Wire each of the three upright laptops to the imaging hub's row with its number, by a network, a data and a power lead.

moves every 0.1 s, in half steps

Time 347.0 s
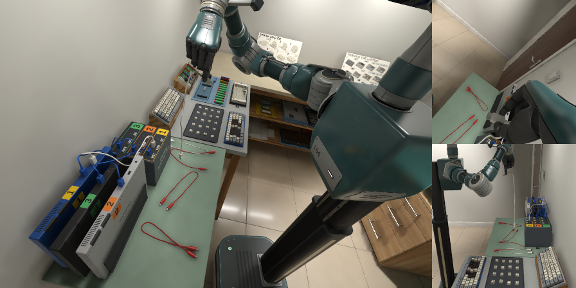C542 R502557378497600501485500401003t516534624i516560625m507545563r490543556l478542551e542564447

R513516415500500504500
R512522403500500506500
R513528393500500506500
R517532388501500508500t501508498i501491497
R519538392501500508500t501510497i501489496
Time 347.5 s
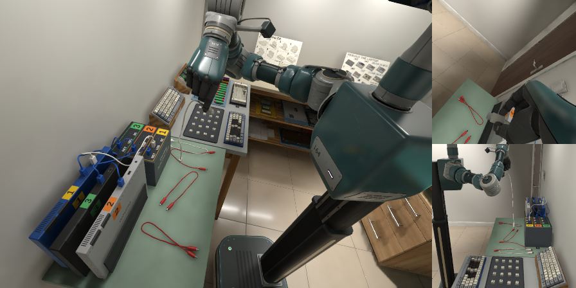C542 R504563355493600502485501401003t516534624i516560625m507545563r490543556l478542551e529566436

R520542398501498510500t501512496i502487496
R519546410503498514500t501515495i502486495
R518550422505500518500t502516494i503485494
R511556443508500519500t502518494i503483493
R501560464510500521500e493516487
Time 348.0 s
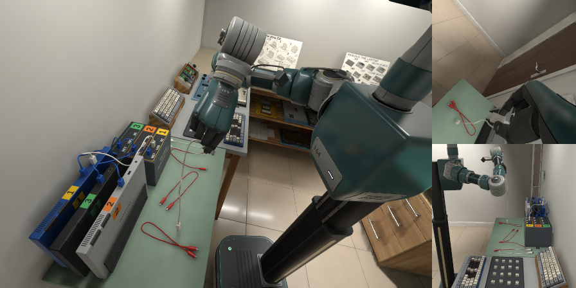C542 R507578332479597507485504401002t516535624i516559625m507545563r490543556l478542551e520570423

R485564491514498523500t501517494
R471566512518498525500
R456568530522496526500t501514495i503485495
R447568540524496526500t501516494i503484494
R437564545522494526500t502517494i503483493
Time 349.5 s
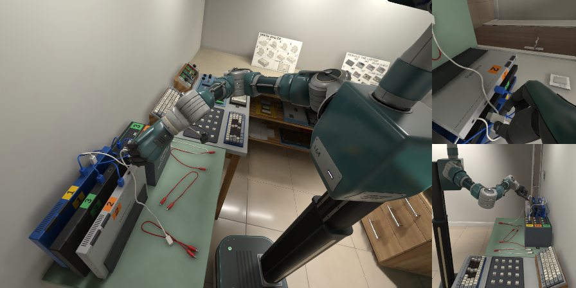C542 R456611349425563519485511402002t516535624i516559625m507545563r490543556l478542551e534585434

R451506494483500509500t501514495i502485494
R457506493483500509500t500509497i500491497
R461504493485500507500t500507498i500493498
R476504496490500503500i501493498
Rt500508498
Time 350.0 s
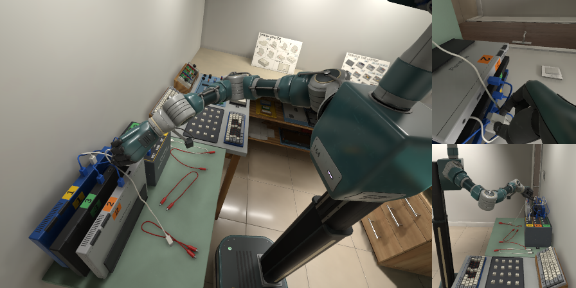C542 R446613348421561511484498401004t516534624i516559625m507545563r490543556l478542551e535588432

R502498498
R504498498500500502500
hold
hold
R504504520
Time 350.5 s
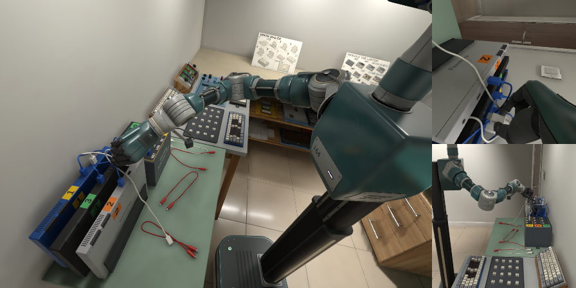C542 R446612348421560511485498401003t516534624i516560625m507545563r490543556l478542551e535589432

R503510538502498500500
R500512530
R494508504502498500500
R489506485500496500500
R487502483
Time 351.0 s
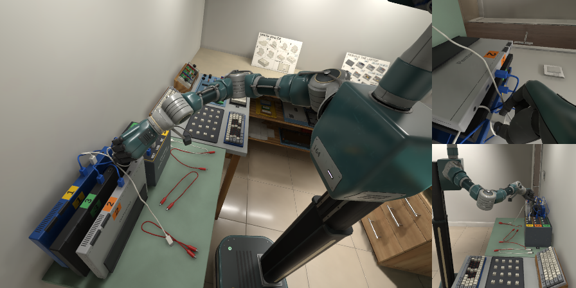C542 R444615352421560510487499401003t516534624i516560625m507545563r490543556l478542551e536587435

R491500489
R495498490
R498498494502500500500
hold
hold
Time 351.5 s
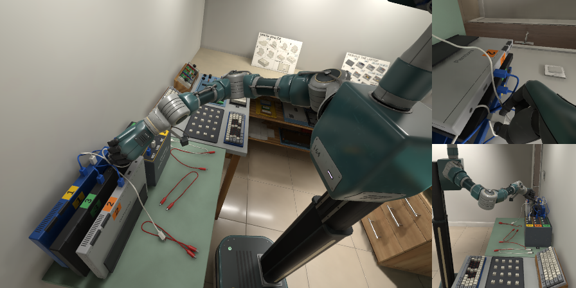C542 R443615351421560510487500401004t516534624i516559625m507545563r490543556l478542551e534587433

R504500498
hold
R504498496
R503498490
R503500482
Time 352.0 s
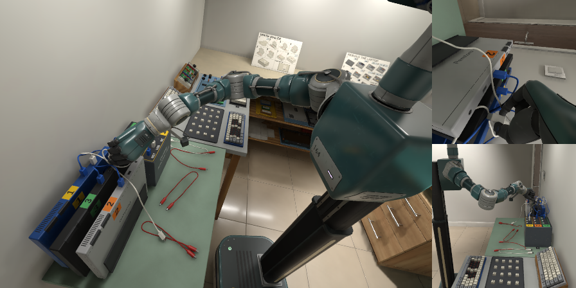C542 R443615350421560510487500401004t515534624i516559625m507545563r490543556l478542551e534587433

R502500478
R500500476
R498500478
R498500480
hold
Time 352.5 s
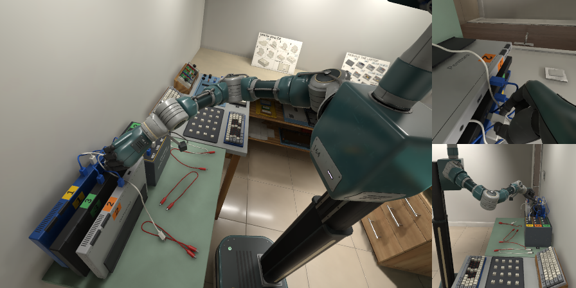C542 R442615345421560510487500401004t515534624i516559625m507545563r490543556l478542551e532589429

R502498494500500500500
R502498498
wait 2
R502500498
R502500500
R502502500
R502504500
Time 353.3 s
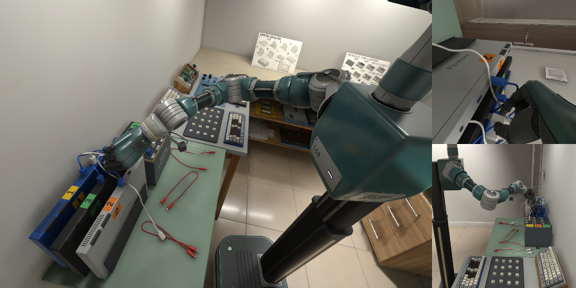C542 R442616345421560510487500401004t515534624i516559625m507545563r490543556l478542551e532589429

R502506498
R502506496
R502506496
R504508498
Rt502511497i502490497
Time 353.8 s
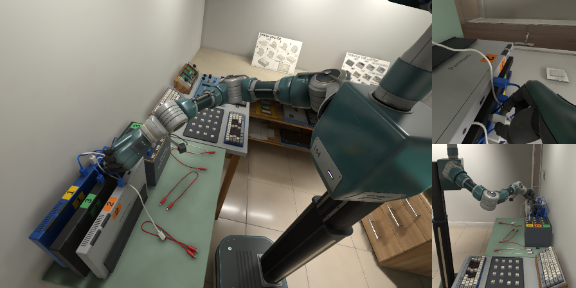C542 R442617345421560510487499401003t514534624i516560625m507545563r490543556l478542551e532590428

Rt502512496i502489496
Rt503514495i502487495
Rt503516495i502485495
Rt503518494i503482493
R502498500
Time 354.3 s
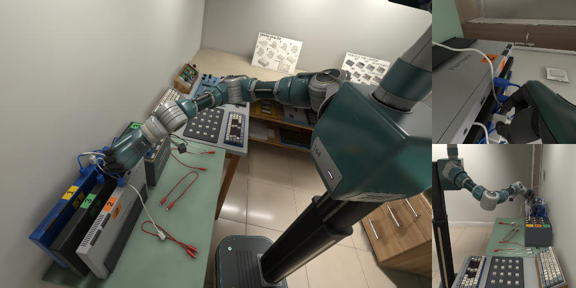C542 R442617345421560510487499401002t513536624i516560625m507545563r490543556l478542551e532590428

R502494498t504517494
R502492498
R502494496t502512496i502487496
R502498496t502507498i501492498
R504504496
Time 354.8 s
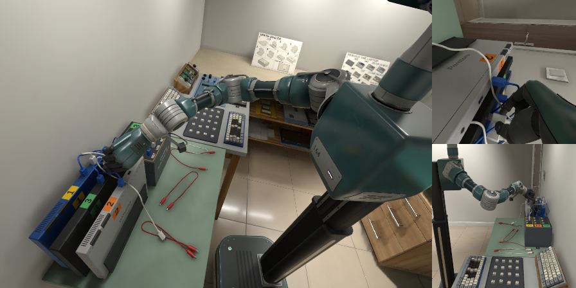C542 R442616345421560510487500401003t514535624i515561625m507545563r490543556l478542551e532589428

R504506496
R504506498
R502506498
Rt502509498i502490497
Rt502511497i502488496
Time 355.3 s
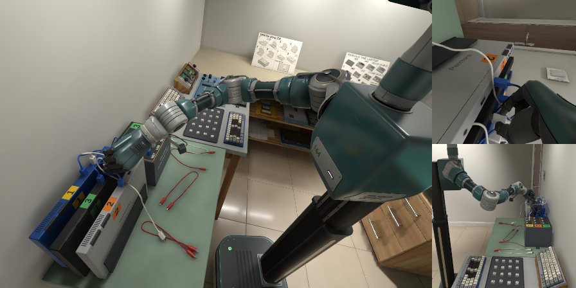C542 R442617345421560510487499401003t514535624i516561626m507545563r490543556l478542551e532590428

Rt502513496i502486495
R502502498500500496500t503515495i503484495
R502500498497500486500t503515495
R500500500494500472500t503514495
R500500502491502465500i502485495e476462498
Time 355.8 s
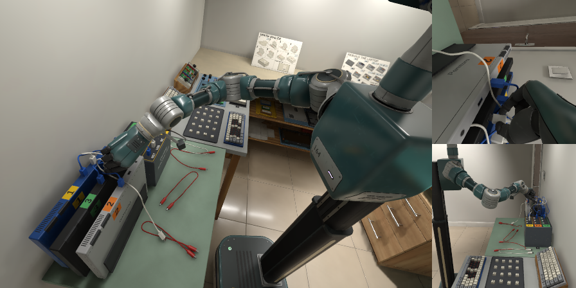C542 R442617344429570508487498401002t513536624i517560626m507545563r490543556l478542551e530587428

R500500502491502465500
R500500502491502465500t503512496i501486495
R500500500493502464500
R502498500496500476500
Rt503512497i502487496
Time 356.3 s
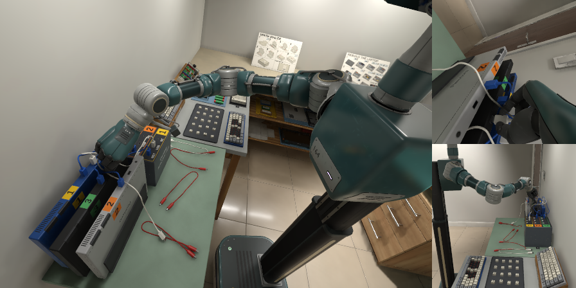C542 R442617345449586503485495401002t513536624i515560626m507545563r490543556l478542551e525581426

hold
hold
hold
R502502498
hold
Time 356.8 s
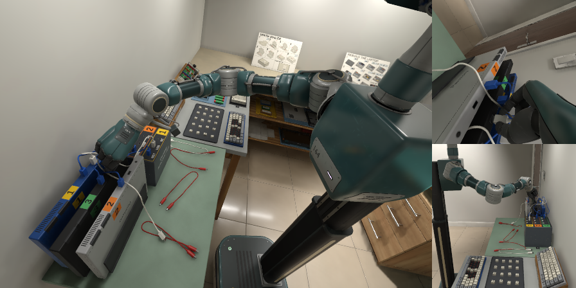C542 R442617345449586503485495401002t513536624i516561626m507545563r490543556l478542551e525581426

hold
hold
hold
hold
hold
R504502500500502500500
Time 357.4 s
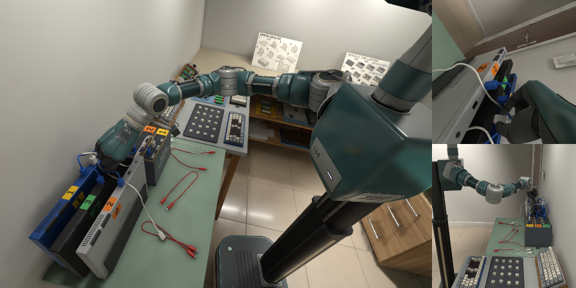C542 R442617344449586503485495401002t513536624i516561626m507545563r490543556l478542551e525581425

R506502500500504500500
R508502499500508500500
R508504499500508500500
hold
R502504500502500500500
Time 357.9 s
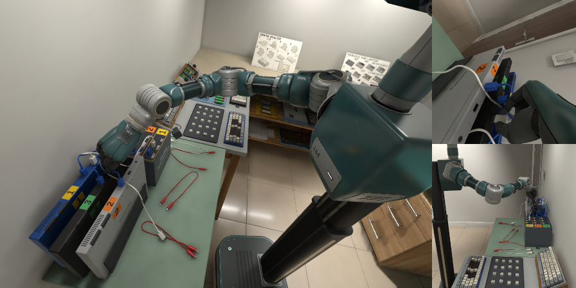C542 R443617344449586504481494402002t513536624i516561626m507545563r490543556l478542551e525582426

R502504500502498500500
R502504500
hold
hold
hold
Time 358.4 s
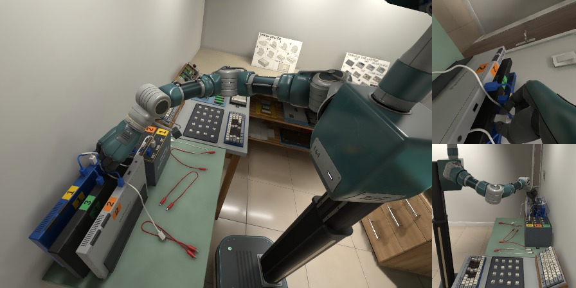C542 R443617344449586504482494402002t513536624i515561626m507545563r490543556l478542551e525582426

hold
hold
hold
hold
hold
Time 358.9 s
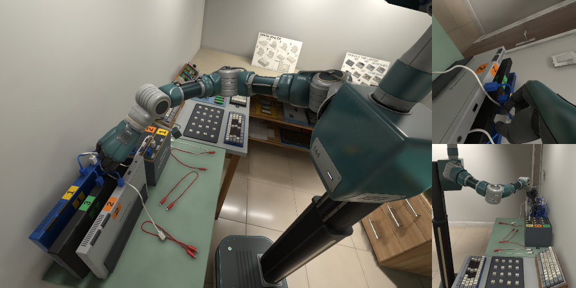C542 R443617344449586504482494402002t514536624i515561626m507545563r490543556l478542551e525582426

hold
hold
hold
R502504502502502500500
R502504498508506499500t503521492i504476491m500500501r500499501l501499501
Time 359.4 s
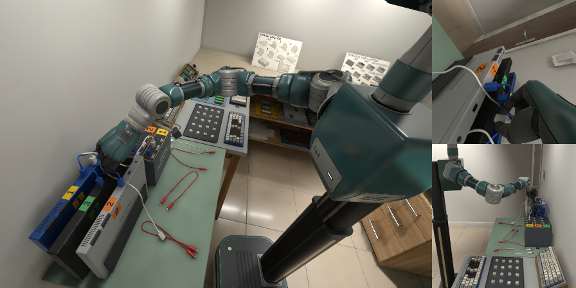C542 R443617344449586505481494402002t514536624i515561626m507545563r490543556l478542551e525582426

R500508494514510497500t505534483i507464481m500500502
R500512496510512497500t507539478i509459476m500500501
R500516502504512500500r500500499
R501520508498508500500m500500499r500501499
R497522510494504500500t508537479l500501499
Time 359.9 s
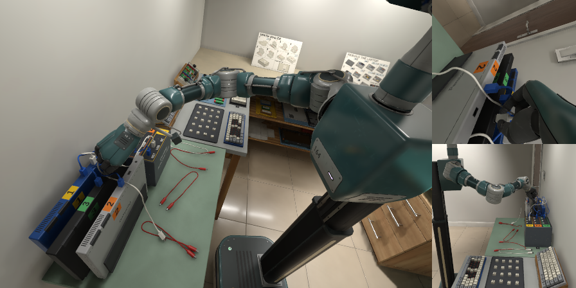C542 R442618343450586511474497404000t512540623i515563626m507545563r490543556l478541552e524582424

R497522514492500501500
R499522514492498501500
R503522510500504498500
R502522506508510497500
R500520502514512495500t510530483i510453475
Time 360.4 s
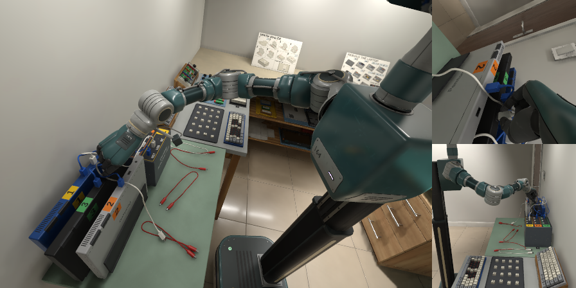C542 R443620343449586509471493404000t510546620i515568627m507545563r490543556l478542551e525584425

R498518504514510495500
R497518508506502498500
R497516512498496500500
R499508512500492500500
R501502508506492498500
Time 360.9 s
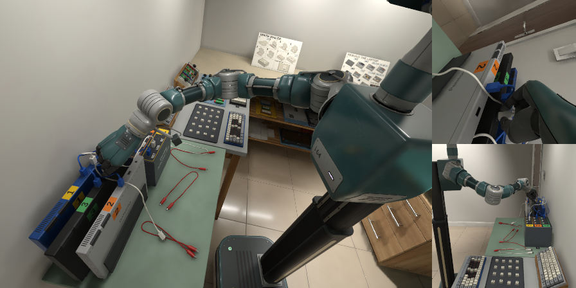C542 R442620344450586509474495404000t510546621i515568627m507545563r490543556l478542551e525583424

R502500506
R502502504
hold
hold
R500500500502500500500t509523488i508458481m499500499
R498496496502498498500t507516493i506465486r499500499
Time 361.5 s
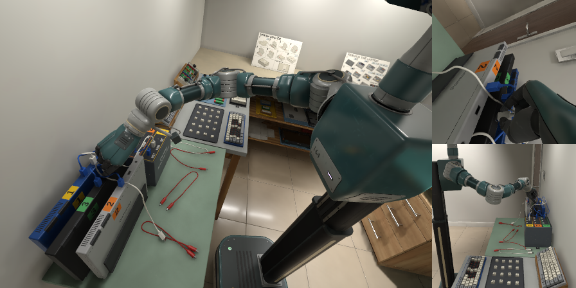C542 R442619344451587509475497403000t510545621i515567627m506545562r490543556l478542551e524582424

R498492494504496496500t506509497i504473491
R496486494504494496500t506506498i503479494
R496482494502492496500t504504499i502485496
R495478492502492496500t503503499i502490497m500500502r500500501l500499501e487480491
R495474492502492496500i501492498m500500503r500499502l501499502
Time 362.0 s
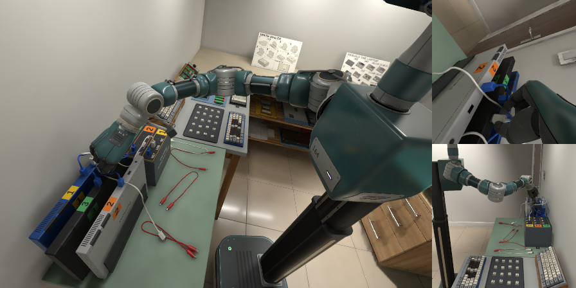C542 R441616343454589508481500402003t516535625i516561626m506545563r489543556l478542551e522580422

R497472492502492496500t500505498m500499504r500499503l501499503
R500480494t499505499i500494499m500499504r500499503
R502486494500498498500t500504499i500495499r500499503l501499502
Rm500500503r500499503l501499502
Rt500499500i500501500m500500503r500499503l501499503
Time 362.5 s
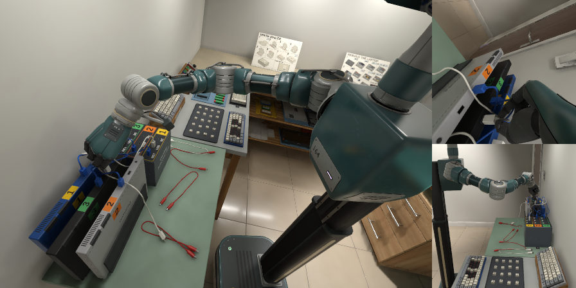C542 R440613342456590507485500401000t516538624i516555625m506544568r490541561l479540555e520577420

Rm500500503
Rm500500503r500500502l500500502
Rt500501500l500500501
Rt500501500r500500501
Rt500503501i500497501m500500503r500499503l500499502
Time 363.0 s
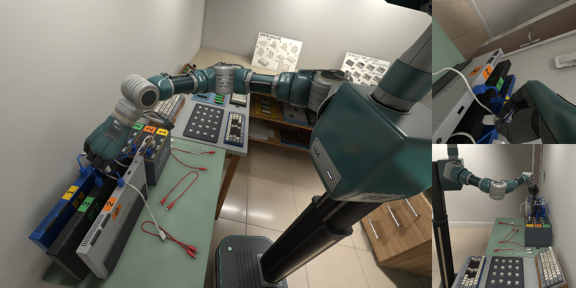C542 R440612341456590507485500401000t515538624i516556625m506544572r490541564l479540557e520577420

hold
Rt500504500i501495500
R504502498t500507500i501493499
Ri501493498
Rt500505499i501495499
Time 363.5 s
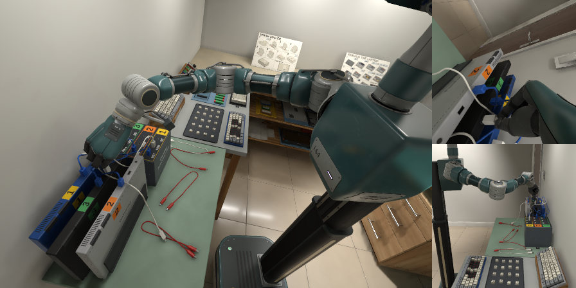C542 R441612341456589507485500401000t515539626i516553626m506543574r490540566l478539559e520577420

Rt500505498i501495499m500500499r500500499
Rt500507498i501493498l501501499
R502502500m500500498
Rt500512497i501490497r500501498
R504506500t501515495i502487495m500500497r500500497l500500497
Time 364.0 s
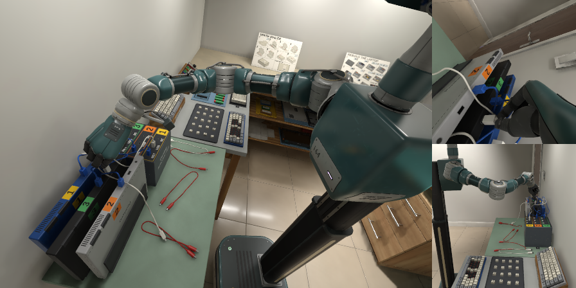C542 R440612342456590507485500401000t515540626i516553626m506544572r490540564l479540558e520577420

R504510498m500500497r500500497
R504516500i503485495m500500497r500500497
R504522502t501514496m500500497r500500497l501501498
R502524504m500500497l501501498
R502526506m500500497r500501497l501501498
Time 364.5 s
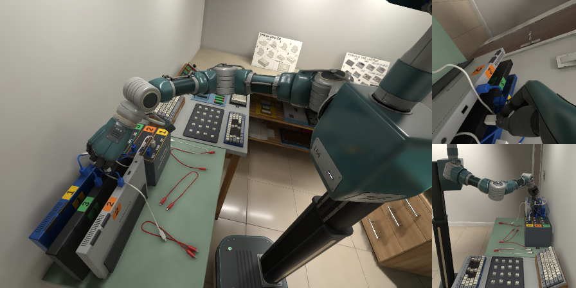C542 R441614342455589507485500401000t513542625i518550625m506544567r490540560l479540554e520578421

R502524504m500500497l500500498
R502526504m500500497r500501497l500500498
R502530502l500501498
R504532502m500501498r500501498
Rl500501499
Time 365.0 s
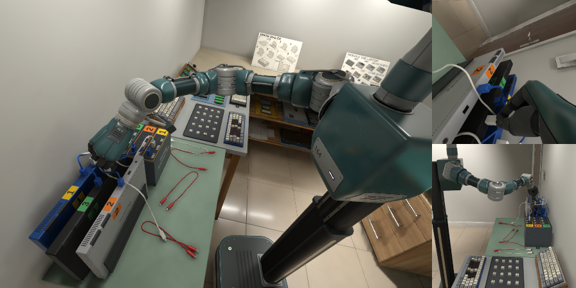C542 R441615342455589506485499401000t513542625i518550625m506544563r490542556l478542551e521579421

R504532504m500501499r500502499
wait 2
R500532504
R500526502
R500512500
R500502500
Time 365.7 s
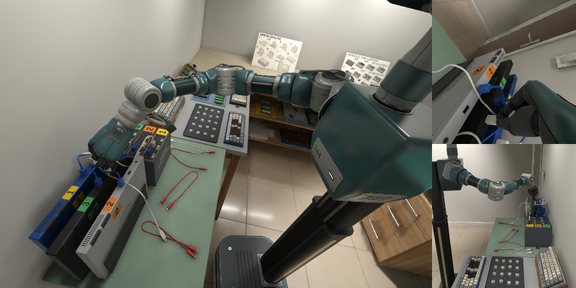C542 R441614342455589506485499401000t513542625i518550625m506545563r490543556l478542551e521578421

R500496498
R504494498
hold
R504496498t503511496i500490496
Rt502508498i499493498m500500501r499499501l500500501
Rm500499503r500499503l501499502
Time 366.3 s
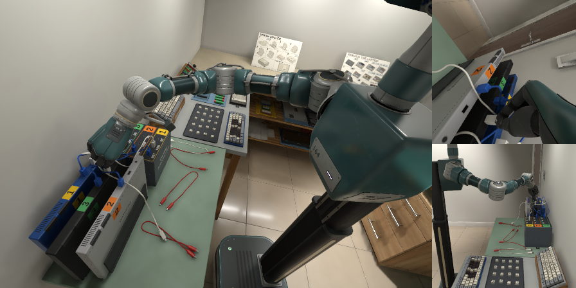C542 R441614342456590507485500401000t512541625i517550625m506545563r490543556l478542551e520578421

Rm500499504r500499503l501499503
R502496498r500499503
R502494498m500500502
hold
R502494496m500500501l500499501
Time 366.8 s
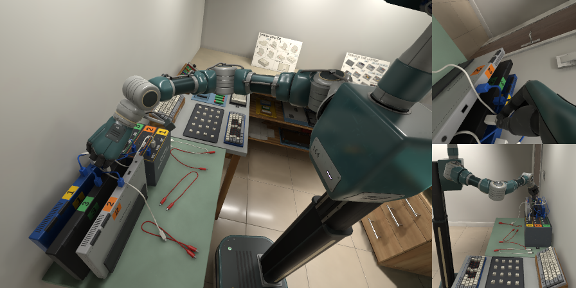C542 R441614342456590507485500401000t512542626i517551625m506544567r490541560l479541554e520578421

hold
Rt503509497i501492497
Rt503511497i502491497m500500499l500501499
R504498498i502490496m500500498r500501499
R502500496t503509497i501493497
R502508498i500493498m501500500
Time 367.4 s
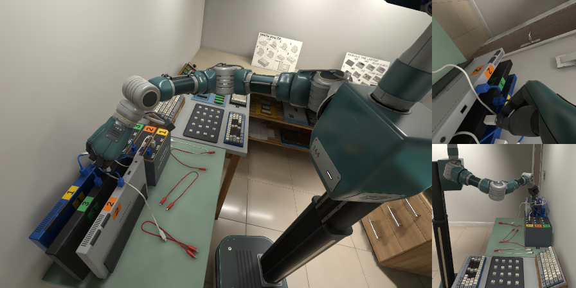C542 R441614342456590507485500401000t513541625i517550625m506544566r490542559l478541554e520578421

R502516500m500500501
R502522502m500500502r500499501l501499501
R500528504i501493498
R500532504t503511497i502492497m500500499l501500500
R500538504t503512497r500501499
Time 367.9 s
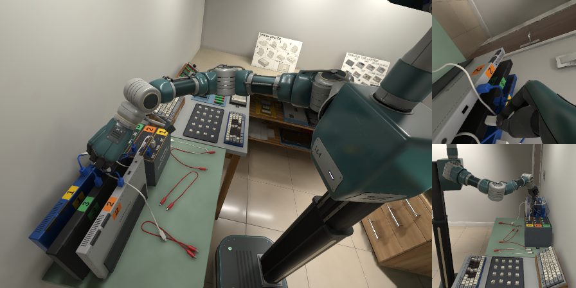C542 R440615342455589506485499401000t512540625i518549625m506544567r490541560l479540554e521579420

R502536502t504513497i502491497m500500498r500501498l500501498
R504540504t504515496m500501498r500501498
R506542504i501490496m500501498r500501497l500501498
Rt504516496i501489496m500501498
R504544506m500500498
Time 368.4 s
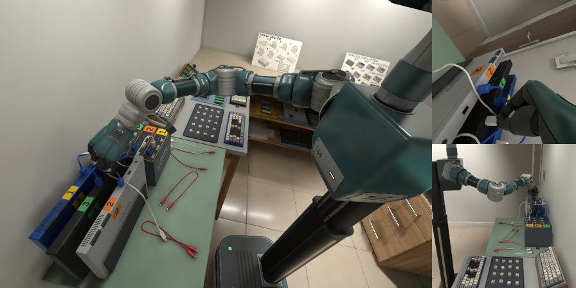C542 R441615342454588505485498401000t511541626i518550625m506545564r490543557l478542552e521579420

R502544506
R500544506
R500540506
R500526504
R500510502
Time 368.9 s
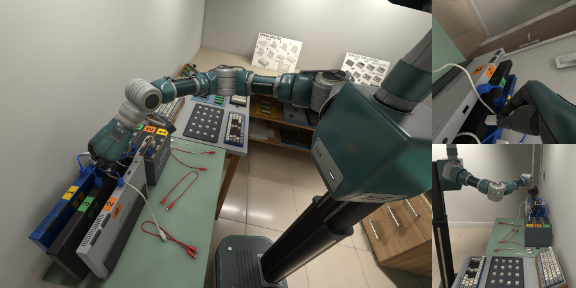C542 R441615342455589506485499401000t511541626i518550625m506545563r490543556l478542552e521579421

R500500500l500500499
R504492498
R506492498
hold
R504494500
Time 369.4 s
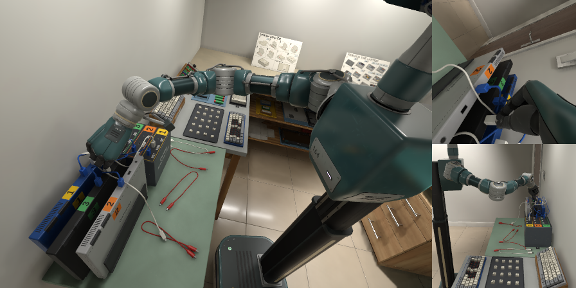C542 R441614342456590507485500401000t512541626i518550625m506545563r490543556l478542551e520578420

hold
hold
hold
hold
R504494500
hold
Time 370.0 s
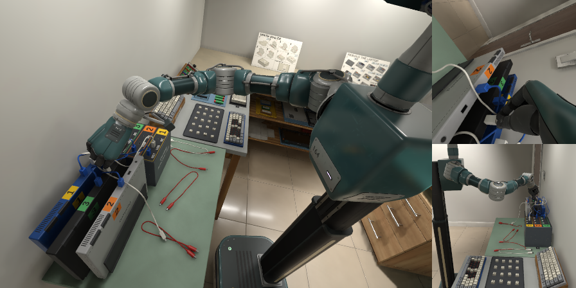C542 R441614342456590507485500401000t512541626i518551626m506545563r490543556l478542551e520578421

hold
hold
R504492498t504513496i501490496m500499500l500500501
R504490498t503503499i499499499m500500502r499500503l501499503
R508482497t503492499i499509500m500500506r500497505l501498507e496484502
R514470495t502488499i498512500m500500508r500498505l500498504e498482506
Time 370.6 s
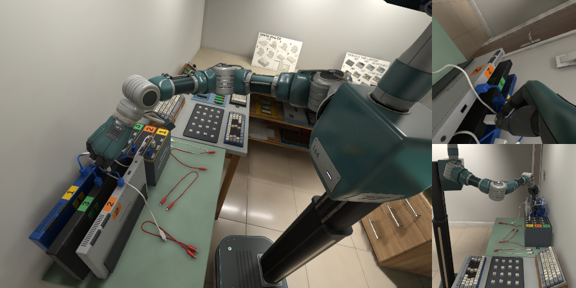C542 R441612342456590507484500401000t515539626i518554626m506545566r490542559l479540554e520577421

R522460494t501489498i497512499
R530462496500500498500t500493499i497507500m500499505r500500502l500500502
R548472500492498497500i498502500m500500502r500500502
R568494502481496493500t499500500m500500502r500500502
R579526504473494490500i500499500m500499501r500500502l501500502
